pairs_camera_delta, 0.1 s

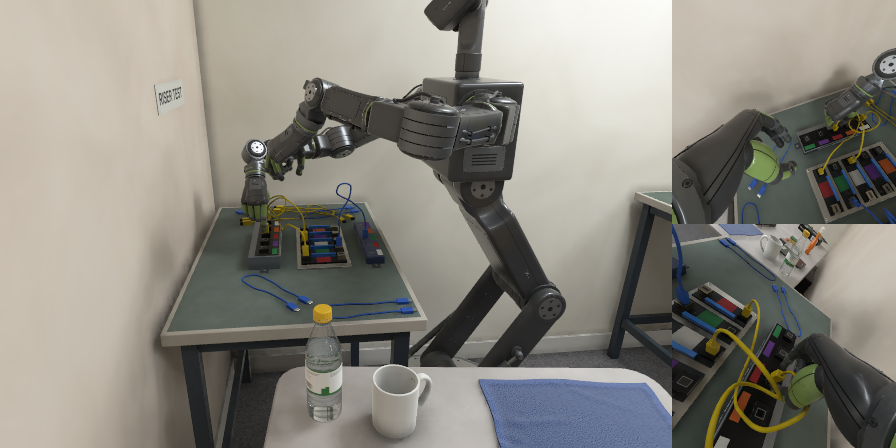R -213 0 1344, 6 93 37, 8 36 -93, 14, tips 15 26 124, 15 68 125, 6 43 72, -10 40 65, -21 39 58. L -113 -126 1099, 9 69 72, 98 -19 6, 28, tips 14 -25 125, 24 -68 126, 7 -68 125, -10 -40 66, -21 -39 60. Base. Camera 553, -1 -94 -35

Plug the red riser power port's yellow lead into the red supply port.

R: position x=+0 y=+0 z=+0 rotation rx=+0.0 ry=+0.0 rz=-0.1 grip=+6 thumb thumb_x=+0 thumb_y=-5 thumb_z=+0 index index_x=+0 index_y=+0 index_z=+1 middle middle_x=+0 middle_y=+1 middle_z=+2 ring ring_x=+0 ring_y=+0 ring_z=+1 little little_x=+0 little_y=+0 little_z=+1 | L: position x=+0 y=+0 z=+0 grip=+1 thumb thumb_x=+0 thumb_y=+1 thumb_z=+0 index index_x=+0 index_y=+0 index_z=+0 middle middle_x=+0 middle_y=+0 middle_z=+0 ring ring_x=+0 ring_y=+0 ring_z=-1 little little_x=+0 little_y=+0 little_z=-1 | base forward=+0 left=+0 turn_left=+0.0
